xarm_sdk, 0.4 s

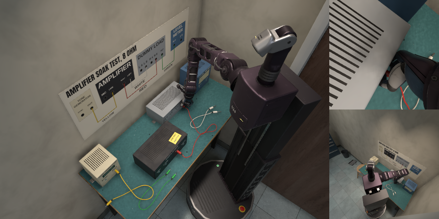R 172 -439 40, 57 11 -82, -73 -39 -56, 5, tips 10 27 90, 15 52 93, 5 38 53, -9 36 47, -18 35 43. Base. Camera 607 447 1234, -21 -59 -78, -94 35 -2
arm.set_servo_cartesian([172.4, -438.5, 39.7, -145.6, -8.0, -67.4])
arm.set_gripper_position(56)
arm.move_thumb(10.5, 26.8, 89.5)
arm.move_index(14.7, 51.9, 92.6)
arm.move_middle(5.3, 37.6, 52.6)
arm.move_ring(-8.9, 35.9, 47.1)
arm.move_little(-18.4, 35.3, 43.1)
base.move(0.0, 0.0, 0.0)

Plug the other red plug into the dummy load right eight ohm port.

arm.set_servo_cartesian([170.1, -433.8, 44.8, -145.6, -8.0, -67.3])
arm.set_gripper_position(137)
arm.move_thumb(13.0, 21.6, 90.5)
arm.move_index(13.7, 58.4, 91.8)
arm.move_middle(5.3, 36.0, 60.2)
arm.move_ring(-8.4, 33.9, 51.2)
arm.move_little(-17.9, 33.6, 47.2)
base.move(0.1, -0.1, 0.0)
